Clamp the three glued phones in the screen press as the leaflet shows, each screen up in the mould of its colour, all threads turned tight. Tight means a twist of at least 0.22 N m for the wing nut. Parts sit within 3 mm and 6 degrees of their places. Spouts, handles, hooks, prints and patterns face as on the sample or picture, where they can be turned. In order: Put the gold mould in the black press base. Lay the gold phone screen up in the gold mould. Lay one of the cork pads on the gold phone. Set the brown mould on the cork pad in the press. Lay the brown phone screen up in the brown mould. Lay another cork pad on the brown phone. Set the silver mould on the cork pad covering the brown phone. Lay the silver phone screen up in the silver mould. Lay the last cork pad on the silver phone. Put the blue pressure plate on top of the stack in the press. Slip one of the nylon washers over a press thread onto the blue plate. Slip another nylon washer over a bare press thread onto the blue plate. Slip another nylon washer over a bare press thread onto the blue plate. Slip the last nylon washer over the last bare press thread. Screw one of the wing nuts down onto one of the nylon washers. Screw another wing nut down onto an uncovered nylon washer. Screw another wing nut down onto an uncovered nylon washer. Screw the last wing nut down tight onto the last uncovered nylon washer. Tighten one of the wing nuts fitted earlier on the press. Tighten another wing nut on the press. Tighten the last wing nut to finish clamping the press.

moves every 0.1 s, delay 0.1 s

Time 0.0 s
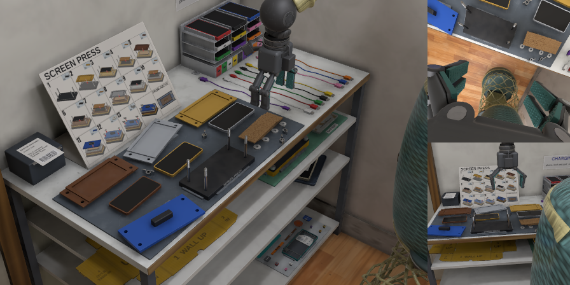C537 R536712583500600500559500581112e631608640

hold
B502500506
B509500521
B516501538
R497502499 B521501550
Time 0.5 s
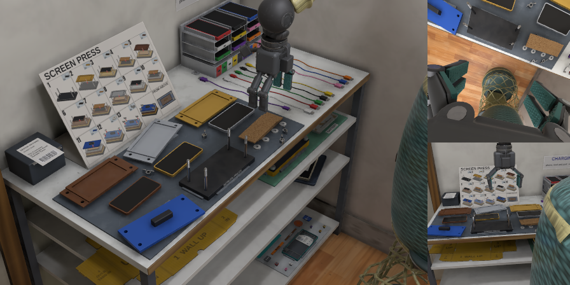C537 R531712578500600499554500584112e622608640

R498501498 B522501553
B520501548
B515501535
B507500516
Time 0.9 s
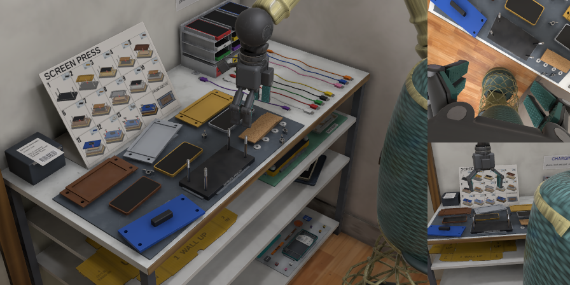C537 R518712562501600500541500591112e601608637

R502499502
hold
hold
hold
